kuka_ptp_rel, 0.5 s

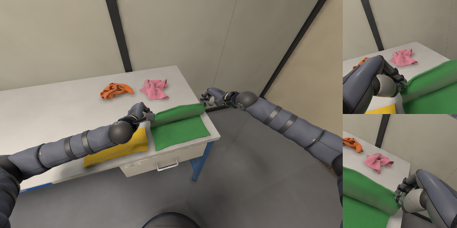R joints 52 49 -62 97 52 -34 36, 633 -161 943, 22 36 -91, 91 27 33, 0, tips 17 46 121, 20 58 125, 4 55 124, -12 51 121, -27 54 109. L joints 47 45 -70 121 1 -66 103, 554 97 943, 42 -40 -82, -90 -27 -33, 0, tips 15 -41 125, 22 -49 125, 4 -49 126, -12 -47 121, -28 -49 109. Torso joints 713. Base. Head 0 48. Camera 129 0 1423, 67 0 -74, 0 -100 0

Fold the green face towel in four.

R: PTP_REL {A1 -11.82, A2 4.86, A3 5.05, A4 7.65, A5 -14.57, A6 7.46, A7 8.55}
L: PTP_REL {A1 -6.23, A2 -0.69, A3 -4.36, A4 3.63, A5 -16.24, A6 -3.19, A7 5.04}
L: GRIP(0.2)
SET_torso({t1 -1.7})
